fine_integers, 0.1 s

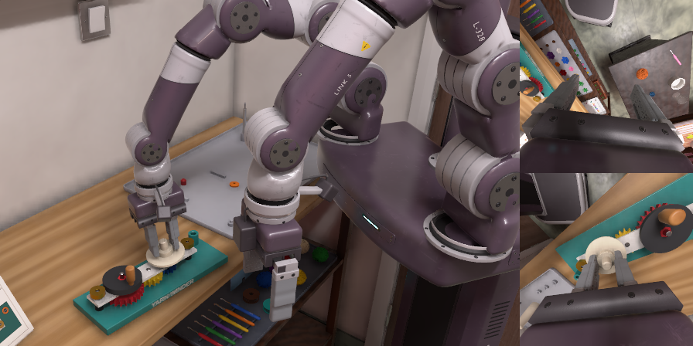R 453 -167 82, -10 -1 -99, 98 17 -10, 31. L 378 169 233, 0 0 -100, 0 100 0, 94. Base. Camera 623 717 743, -33 -81 -48, -93 36 5
45268,-16672,8232,-19741,-23470,1059,3059,37819,16905,23256,0,-31396,-11,9400,0,0,0

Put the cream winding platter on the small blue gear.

45238,-16758,8147,-20845,-22502,1130,1872,37819,16887,23267,0,-31405,-13,9400,-2,-4,3
